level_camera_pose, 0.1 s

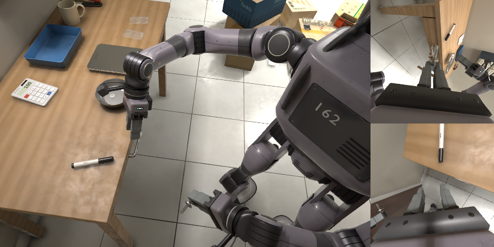R -126 658 416, -13 91 -39, -38 32 87, 40. L 63 671 215, -62 58 53, -44 -81 38, 12. Camera 798, 4 83 56, 100 -5 0
R468665354487591461462532587040 L516668304438558553456419538012

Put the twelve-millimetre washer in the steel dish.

R475663342498590457455537581040 L516668304438558553456419538000
